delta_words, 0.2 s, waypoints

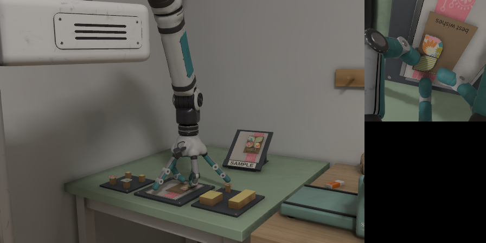R 12 380 1140, 0 100 0, -30 0 95, 30, tips 0 -23 133, 112 -37 130, 14 19 133, -13 19 133, -108 -35 133. Base. Camera 404, 0 17 99, 100 2 0

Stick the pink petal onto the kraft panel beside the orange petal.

R left 20 up 19 away 5 tipaway 0 open 2t500499500i500500499m500500500r500500500l496499496 B500500500
